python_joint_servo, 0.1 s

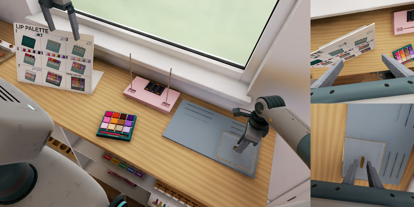R joints 98 58 -107 98 -87 79 -52, 604 -408 67, 0 0 -100, 100 1 0, 30. L joints 117 57 -97 85 -77 106 -151, 605 457 318, 0 0 -100, 0 -100 0, 128. Torso joints 650. Base. Camera 42 -243 813, 60 26 -76, 45 -89 6
right.servo_j([1.708, 1.015, -1.874, 1.702, -1.525, 1.378, -0.912])
right.gripper.move(0.030)
left.servo_j([2.035, 1.001, -1.698, 1.485, -1.343, 1.853, -2.640])
left.gripper.move(0.128)
torso.move(0.650)
base.move(0.000, 0.000, 0.000)

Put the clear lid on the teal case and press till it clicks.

right.servo_j([1.680, 1.012, -1.878, 1.699, -1.544, 1.351, -0.908])
